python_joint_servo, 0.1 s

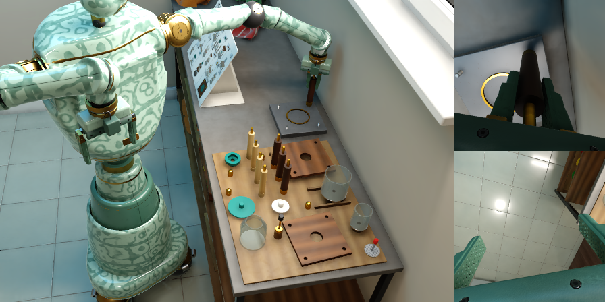R joints 133 37 -102 96 -101 122 -164, 430 -180 489, 0 0 -100, 0 100 0, 110. L joints 27 87 -59 41 139 -77 -85, 217 782 130, 0 0 -100, 81 59 0, 25. Torso joints 399. Base. Camera 1249 -489 1314, -55 45 -70, 61 79 3
right.servo_j([2.317, 0.650, -1.778, 1.684, -1.766, 2.133, -2.859])
right.gripper.move(0.110)
left.servo_j([0.472, 1.524, -1.029, 0.719, 2.427, -1.338, -1.491])
left.gripper.move(0.025)
torso.move(0.399)
base.move(0.000, 0.000, 0.000)

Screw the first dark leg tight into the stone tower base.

right.servo_j([2.318, 0.651, -1.778, 1.685, -1.766, 2.133, -2.859])
left.servo_j([0.456, 1.528, -1.018, 0.733, 2.416, -1.329, -1.761])
left.gripper.move(0.015)
